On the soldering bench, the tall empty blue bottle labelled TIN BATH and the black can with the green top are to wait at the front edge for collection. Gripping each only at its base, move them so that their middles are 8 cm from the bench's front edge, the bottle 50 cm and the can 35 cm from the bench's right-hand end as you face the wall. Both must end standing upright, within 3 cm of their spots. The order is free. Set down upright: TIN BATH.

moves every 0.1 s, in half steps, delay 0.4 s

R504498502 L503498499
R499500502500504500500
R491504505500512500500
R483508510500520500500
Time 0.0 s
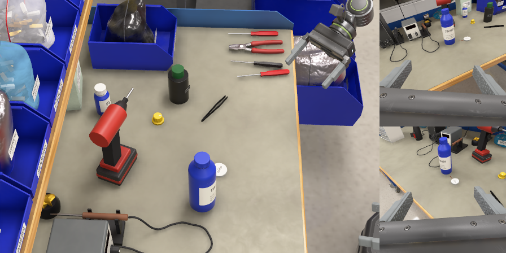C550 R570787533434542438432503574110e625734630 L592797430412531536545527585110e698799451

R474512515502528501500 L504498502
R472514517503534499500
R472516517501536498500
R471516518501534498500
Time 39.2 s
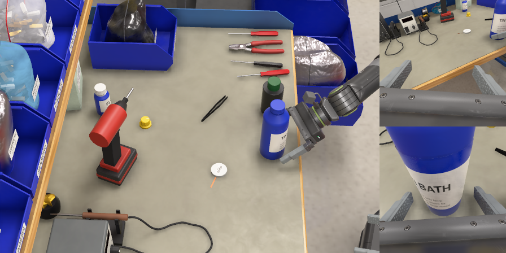C550 R556836518418551474470500595109e656812584 L592809430412531536545527585110e698811451

R535462510
R523474507
R512486503
hold
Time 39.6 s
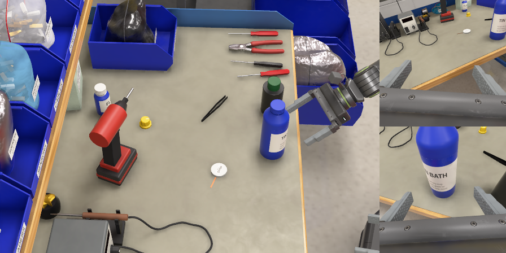C550 R570823523418551474470500595109e666810588 L592809430412531536545527585110e698811451

hold
hold
hold
hold
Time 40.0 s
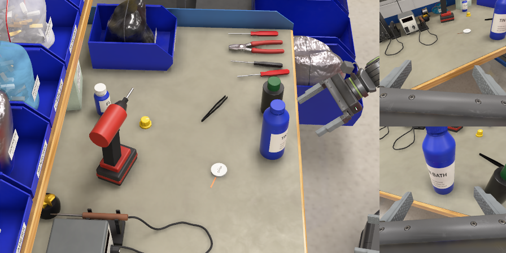C550 R574819524418551474470500595109e668809589 L592809430412531536545527585110e698811451

hold
hold
hold
hold
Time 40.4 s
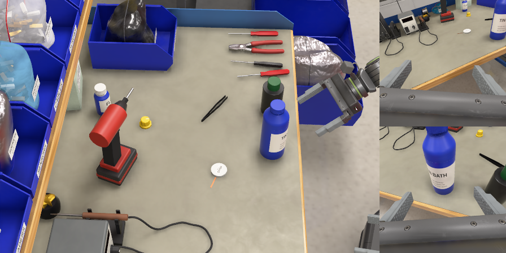C550 R574819524418551474470500595109e668809589 L592809430412531536545527585110e698811451

hold
hold
hold
hold
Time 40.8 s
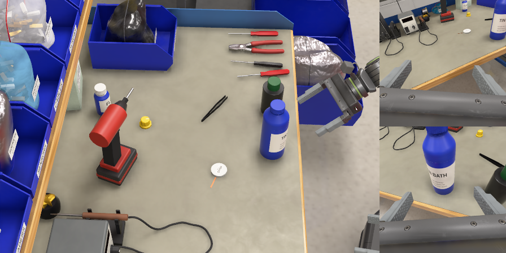C550 R574819524418551474470500595109e668809589 L592809430412531536545527585110e698811451

hold
hold
hold
hold
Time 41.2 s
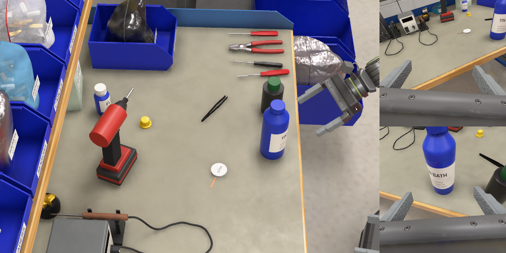C550 R574819524418551474470500595109e668809589 L592809430412531536545527585110e698811451

hold
hold
hold
hold
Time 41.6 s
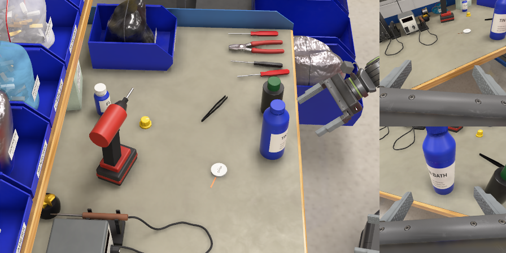C550 R574819524418551474470500595109e668809589 L592809430412531536545527585110e698811451

done
